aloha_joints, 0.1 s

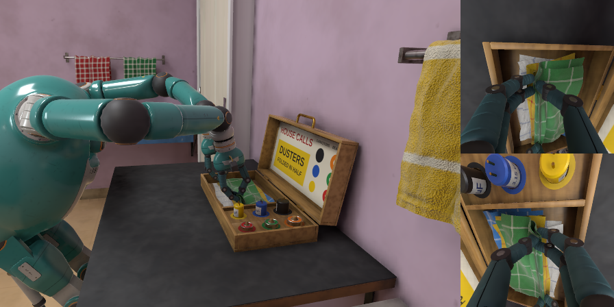R joints 98 78 -71 102 83 -73 -132, 580 -286 57, 26 1 -97, -97 -1 -26, 0, tips 0 -6 146, 12 7 148, -12 0 145. L joints 128 21 -97 69 -85 70 76, 572 -100 54, 25 0 -97, 97 0 25, 0, tips 0 6 146, 12 -12 147, -12 -10 147. Torso joints 390. Base. Camera 343 -1138 413, 23 94 -25, 97 -24 2
[2.236, 0.360, -1.693, 1.210, -1.482, 1.226, 1.323, 0.00, 0.000, 0.006, 0.146, 0.012, -0.012, 0.147, -0.012, -0.010, 0.147, 1.711, 1.366, -1.246, 1.774, 1.446, -1.282, -2.312, 0.00, 0.000, -0.006, 0.146, 0.012, 0.007, 0.148, -0.012, 0.000, 0.145, 0.390, 0.000, 0.000, 0.000]

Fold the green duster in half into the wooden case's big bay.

[2.237, 0.361, -1.693, 1.212, -1.482, 1.227, 1.325, 0.00, 0.000, -0.002, 0.143, 0.012, -0.007, 0.145, -0.012, -0.003, 0.145, 1.711, 1.370, -1.244, 1.779, 1.448, -1.284, -2.310, 0.00, 0.000, 0.000, 0.143, 0.012, 0.001, 0.145, -0.012, 0.000, 0.145, 0.390, 0.000, 0.000, 0.000]
